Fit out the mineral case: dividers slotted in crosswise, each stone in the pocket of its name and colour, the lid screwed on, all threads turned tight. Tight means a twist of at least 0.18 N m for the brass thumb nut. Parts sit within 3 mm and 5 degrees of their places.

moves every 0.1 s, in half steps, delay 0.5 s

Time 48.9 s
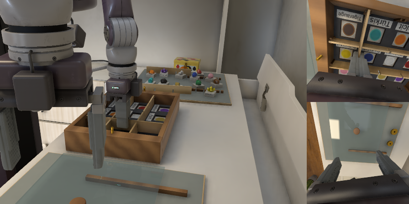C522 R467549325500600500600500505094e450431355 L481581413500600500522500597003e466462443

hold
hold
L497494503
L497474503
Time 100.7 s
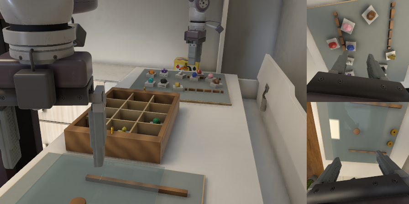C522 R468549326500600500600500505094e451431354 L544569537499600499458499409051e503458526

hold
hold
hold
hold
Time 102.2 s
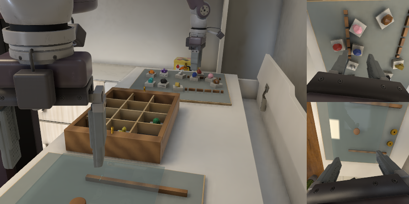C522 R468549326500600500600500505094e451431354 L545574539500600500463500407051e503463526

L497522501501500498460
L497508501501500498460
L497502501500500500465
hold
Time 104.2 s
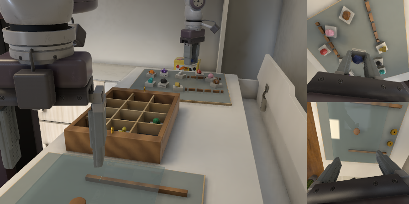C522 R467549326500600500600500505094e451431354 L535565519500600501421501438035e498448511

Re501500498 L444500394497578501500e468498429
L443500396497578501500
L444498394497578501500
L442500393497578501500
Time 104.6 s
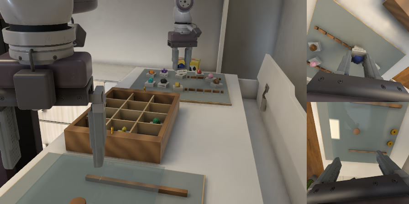C522 R467549325500600500600500505094e451431354 L523565495501600501400501492035e494444496

L444500394497578501500
L444498394497578501500
L445498396497578501500
L446500399499574502500
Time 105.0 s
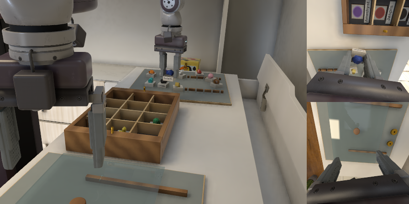C522 R467549325500600500600500505094e451431354 L511565472501600501413500549035e486443480

L451500404499568502500
L455500416497562501500
L462504429497552501500
L469512446498542499500
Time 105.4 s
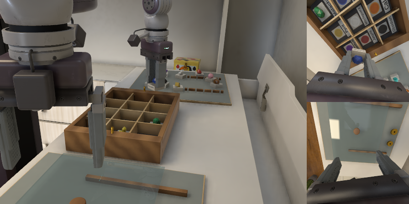C522 R467549325500600500600500505094e451431354 L499565448501600500455500589035e477444464

L477518459498532499500
L487518475497518501500
L495516490499508502500
L498512499
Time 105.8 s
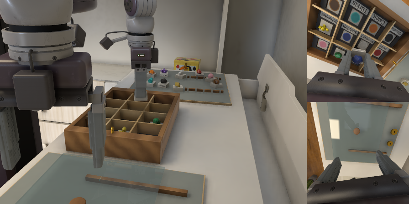C522 R467549325500600500600500505094e451430354 L489566429500600501502499600035e470447454

hold
L497500501
hold
hold
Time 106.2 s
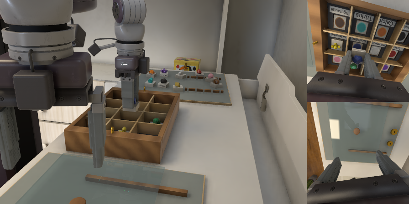C522 R467549325500600500600500505094e451430354 L485569421500600500522500598035e468451450

hold
hold
hold
L499498504
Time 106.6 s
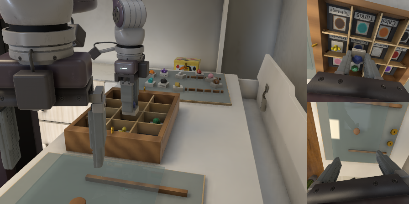C522 R467549325500600500600500505094e451430354 L485571420500600500522500597035e468452449

hold
L499498504
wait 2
L499510504499500497500
L499520504
L499528502
L499530502
L499526502
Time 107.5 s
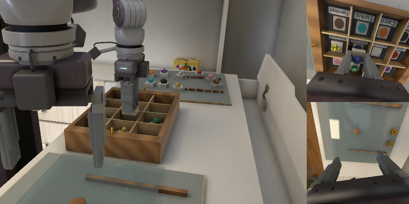C522 R467549325500600500600500505094e451430354 L485571421500600500522500598035e468452450

L499520502
L499514502
L499510504
L499508502
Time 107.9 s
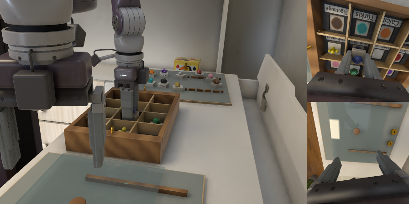C522 R467549325500600500600500505094e451430354 L485577421501600500522500598035e469457448

L499508502
hold
hold
hold
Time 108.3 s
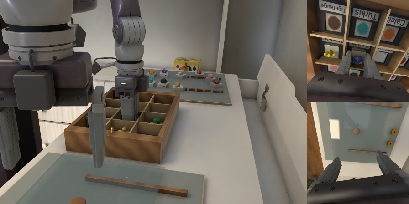C522 R467549325500600500600500505094e451430354 L485581421501600500522500598035e469461448

hold
L499500502500500500510
L499500502500500500505
hold
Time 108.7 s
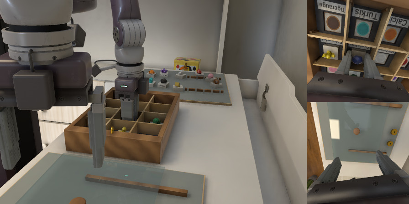C522 R467549325500600500600500505094e451431354 L485582421501600500522500598035e469462448

hold
L499484504
L497458503
L497438501
L497428501
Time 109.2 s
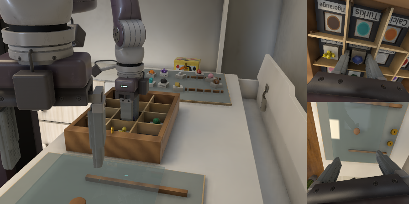C522 R467549325500600500600500505094e451431354 L485582421500600500522500598040e469462448

L506438521500502500500
L517458552500504500500
Re501502498 L528476583502506501500e520470548
L536488604502508501500
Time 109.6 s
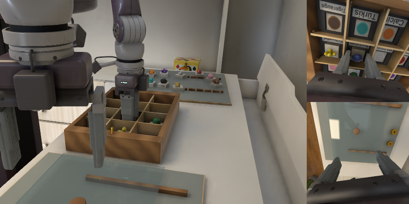C522 R468549325500600500600500505094e451430354 L485576421501600500522500598040e468455449

L539496615500510500512
L539500620500510500500
L539500620503508499500
L539500620503508499500
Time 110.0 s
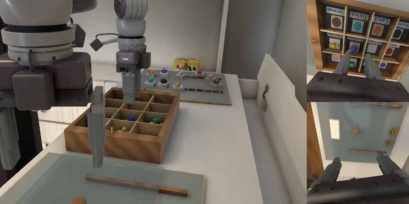C522 R467549325500600500600500505094e451430354 L487565428501600499524501597040e470444457

L540500618503510499500
L540500618503510499500
L541498620502510501500
Re501500498 L541498620502510501500e523504585
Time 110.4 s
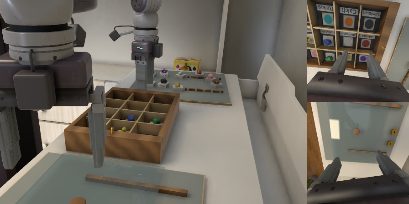C522 R467549325500600500600500505094e451431354 L496564453500600499531501595052e479441471

L541500620503510499500
L541500620503510499500
L541500620503510499500
L543500621503510499500
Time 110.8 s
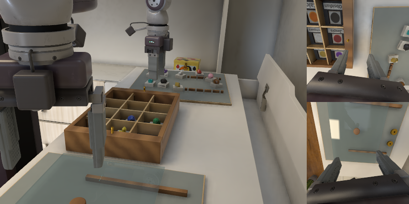C522 R467549325500600500600500505094e451431354 L505564478500600499538501593052e487440488

L541502620503508499500
L541504620503508499500
L541508616503510499500
L538512611503510499500
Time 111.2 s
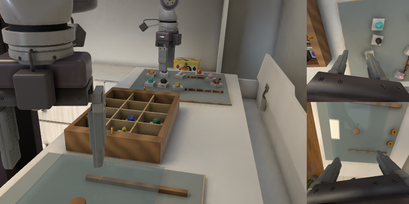C522 R467549325500600500600500505094e451430354 L514564503500600498545501589052e491442507

L533520594503508499500
L524530571
L514534542503502499500
L505528518
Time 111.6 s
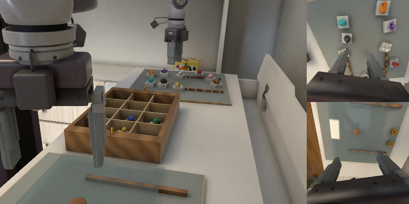C522 R467549326500600500600500505094e451430354 L524565529500600498551501586052e493446523

L501518504
L500508500
L498504499
hold
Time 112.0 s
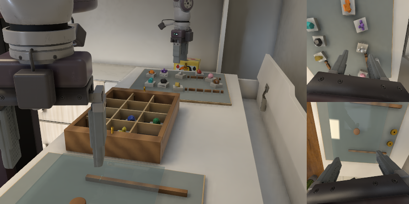C522 R468549326500600500600500505094e451430354 L530570547500600499555501584052e496455532

hold
hold
hold
hold
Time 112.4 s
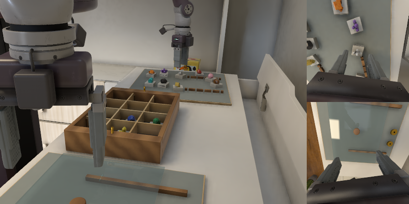C522 R467549326500600500600500505094e451430354 L530574548501600499555500583052e496458532

L498498499
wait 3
L498510499
L497522501
L497534501
L497542501500500500500
L497536501
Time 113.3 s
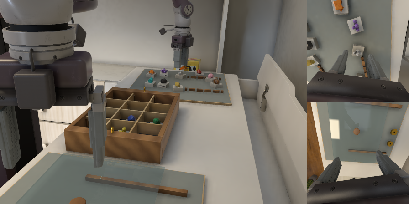C522 R468549326500600500600500505094e451430354 L530574548501600500555500583052e496458532

L497522501502500501460
L499508502502500501460
L498500499500500500460
L498498499498500499490
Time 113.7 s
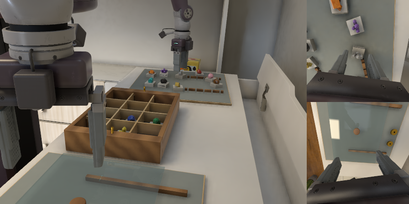C522 R467549326500600500600500505094e451430354 L530580548501600499555500583052e497464533

L497496501500500500490
L499484502500500500490
L500468500
L498450499
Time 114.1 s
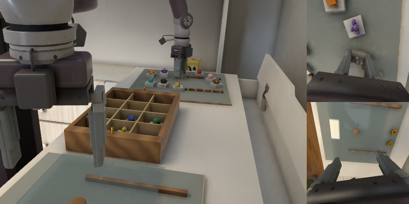C522 R468549326500600500600500505094e451430354 L530585548500600500555500583035e498467533

L497436497
L488434479500498500500
L481442456500496500500
L469462425499494502500e484452453
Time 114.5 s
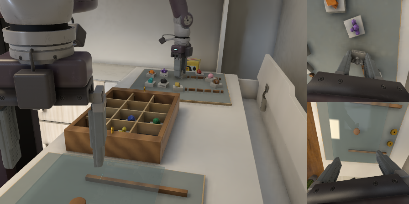C522 R468549326500600500600500505094e451430354 L530583548500600500555500583035e497464533

L459480399499492502500e482468438
Re503500499 L456492389498490499500e488474433
Re496506505 L452498386498488499500e498488466
Re496504505 L452500388497488501500e491484430
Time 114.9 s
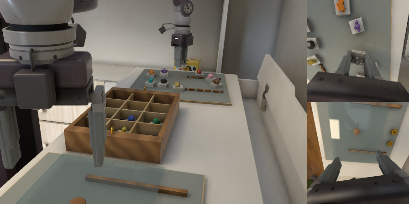C522 R467549326500600500600500505094e451430354 L529569545501600500554499584035e495451529

L454498389499490502500
L454498387497490501500
L452500386497490501500
L452500386498490499500
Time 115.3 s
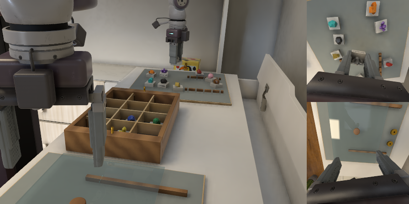C522 R467549325500600500600500505094e451431354 L521566523501600501549499587035e492444515

L454500387498490499500
L454500389497488501500
L454498387496488501500
L454498387496490501500
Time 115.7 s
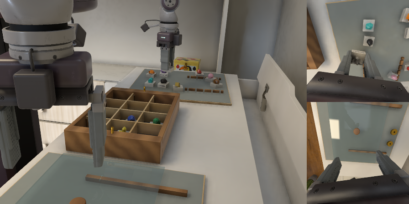C522 R467549325500600500600500505094e451431354 L511565498500600501541499591035e489442497

L454500389497490501500
Re501500498 L456500394497490501500e458512436
L458504401497490501500
L467510420497492501500
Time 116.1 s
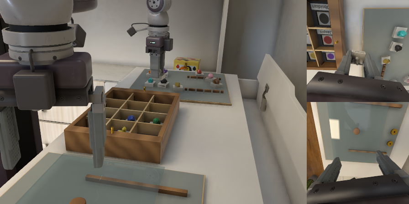C522 R467549325500600500600500505094e451431354 L501566473500600501533499594035e483441479

L475518440497494501500
L484520463
L492520485
L497512497
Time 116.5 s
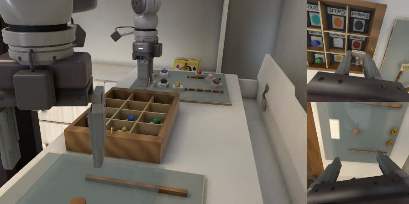C522 R468549325500600500600500505094e451431354 L492566449501600501526499597035e474443464

L500506500
L499502502
hold
hold
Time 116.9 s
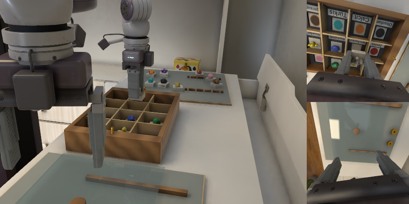C522 R467549325500600500600500505094e451430354 L487570438500600500523500597035e472448458

hold
hold
L499498504
hold
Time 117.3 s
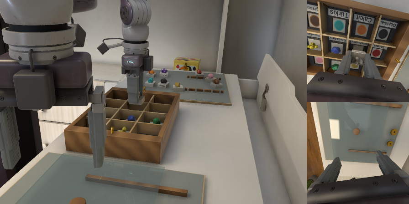C522 R467549325500600500600500505094e451430354 L487571437500600500523500597035e472449458

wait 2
L499508502
L499520502
L499528502499498497500
L499532502
L499528502500500500500
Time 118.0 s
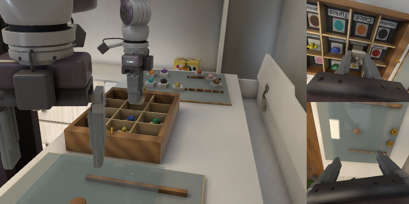C522 R467549325500600500600500505094e451430354 L487571438500600500523500597035e472449458

L499522502
L499516504
L499512502
L497508501
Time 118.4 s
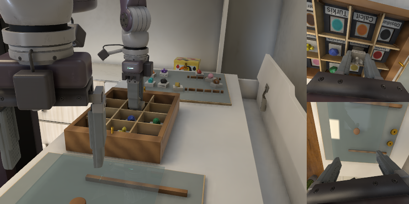C522 R467549325500600500600500505094e451430354 L488577438501600500522500598035e473454457

L497506501
hold
hold
hold
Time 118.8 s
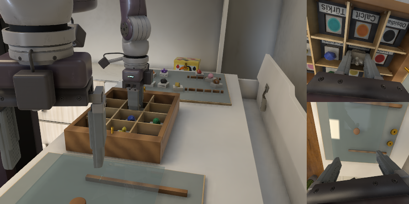C522 R467549325500600500600500505094e451430354 L488582437500600500522500598035e474458456

L499498502500500500510
L499498502500500500505
hold
hold
L499484502
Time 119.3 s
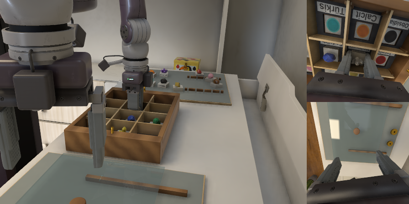C522 R467549325500600500600500505094e451430354 L488582437500600500522500598035e474459456

L499458504
L497438503
L497426501
L505436512500492500500
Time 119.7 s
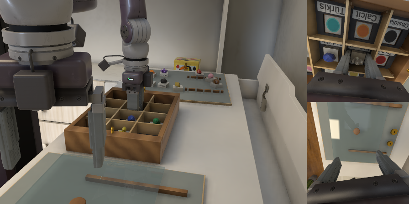C522 R467549325500600500600500505094e451430354 L488582437500600500522500598040e474459456

L515458532500476500500
L529476553499456502500
L540488572501440503500
L546496586502432501512
